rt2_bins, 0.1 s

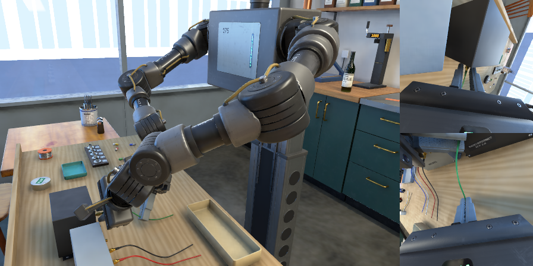R 530 153 26, 51 55 -66, 31 -83 -46, 1. L 636 153 72, 18 -69 -70, -3 -71 70, 15. Base. Camera 758 803 512, -49 -80 -34, -86 52 2

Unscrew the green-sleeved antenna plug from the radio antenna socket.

0 128 128 128 128 128 128 255 128 127 128 155 127 127 203 128 128 128
